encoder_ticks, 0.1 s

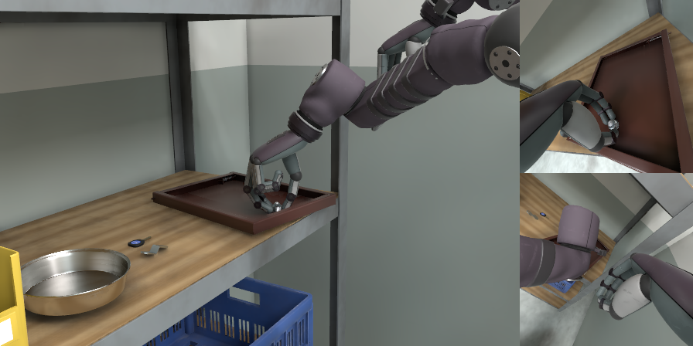R joints -60 6 -18 101 -41 61 52, 522 -49 205, 0 0 -100, 100 0 0, 0, tips 14 38 138, 22 47 141, 4 45 140, -13 47 136, -27 49 121. L joints -15 33 10 92 -67 54 82, 704 98 20, 0 0 -100, -91 -40 0, 15, tips 15 -24 139, 24 -55 140, 6 -53 140, -9 -32 70, -22 -32 62. Torso joints 371. Camera 179 945 341, 53 -81 -25, -84 -55 -2
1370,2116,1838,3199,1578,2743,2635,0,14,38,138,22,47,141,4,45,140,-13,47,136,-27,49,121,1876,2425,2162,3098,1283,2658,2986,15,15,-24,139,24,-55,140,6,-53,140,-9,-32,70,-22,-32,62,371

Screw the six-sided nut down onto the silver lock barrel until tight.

1370,2116,1838,3198,1579,2744,2635,1,14,39,138,21,45,140,4,45,140,-13,47,136,-27,49,121,1876,2426,2162,3097,1282,2659,2985,0,15,-32,138,23,-53,140,6,-52,139,-9,-32,66,-22,-32,59,371
